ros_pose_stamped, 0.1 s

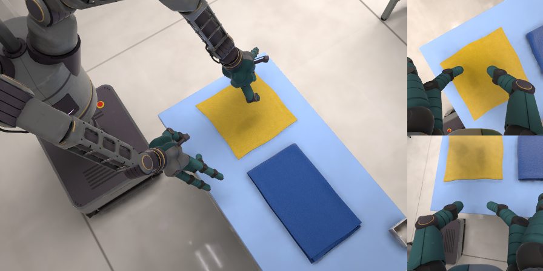R 575 367 931, -15 59 -79, 99 7 -14, 67, tips 0 -49 232, 37 164 206, 0 46 234, -37 164 206. L 483 745 910, 20 35 -92, 88 -47 1, 68, tips 0 49 232, 37 -163 208, 0 -47 234, -37 -163 208. Camera 1093 176 2396, -34 17 -93, 54 84 -5
right_pose: {position: {x: 0.5750, y: 0.3675, z: 0.9309}, orientation: {x: -0.660, y: -0.677, z: -0.169, w: 0.278}}
right_gripper: {position: 0.0673}
right_thumb: {thumb_x: 0.0000, thumb_y: -0.0493, thumb_z: 0.2319}
right_index: {index_x: 0.0368, index_y: 0.1643, index_z: 0.2063}
right_middle: {middle_x: 0.0000, middle_y: 0.0464, middle_z: 0.2343}
right_ring: {ring_x: -0.0368, ring_y: 0.1643, ring_z: 0.2063}
left_pose: {position: {x: 0.4834, y: 0.7451, z: 0.9100}, orientation: {x: -0.839, y: -0.504, z: -0.180, w: 0.100}}
left_gripper: {position: 0.0678}
left_thumb: {thumb_x: 0.0000, thumb_y: 0.0493, thumb_z: 0.2319}
left_index: {index_x: 0.0368, index_y: -0.1633, index_z: 0.2076}
left_middle: {middle_x: 0.0000, middle_y: -0.0468, middle_z: 0.2344}
left_ring: {ring_x: -0.0368, ring_y: -0.1634, ring_z: 0.2075}

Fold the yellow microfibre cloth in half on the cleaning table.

right_pose: {position: {x: 0.5647, y: 0.4030, z: 0.9158}, orientation: {x: -0.657, y: -0.681, z: -0.190, w: 0.261}}
right_gripper: {position: 0.0675}
right_thumb: {thumb_x: 0.0000, thumb_y: -0.0493, thumb_z: 0.2320}
right_index: {index_x: 0.0369, index_y: 0.1644, index_z: 0.2063}
right_middle: {middle_x: 0.0000, middle_y: 0.0467, middle_z: 0.2344}
right_ring: {ring_x: -0.0369, ring_y: 0.1644, ring_z: 0.2063}
left_pose: {position: {x: 0.4935, y: 0.7588, z: 0.9002}, orientation: {x: -0.799, y: -0.549, z: -0.192, w: 0.153}}
left_gripper: {position: 0.0682}
left_thumb: {thumb_x: 0.0000, thumb_y: 0.0497, thumb_z: 0.2319}
left_index: {index_x: 0.0369, index_y: -0.1646, index_z: 0.2066}
left_middle: {middle_x: 0.0000, middle_y: -0.0472, middle_z: 0.2344}
left_ring: {ring_x: -0.0369, ring_y: -0.1646, ring_z: 0.2066}
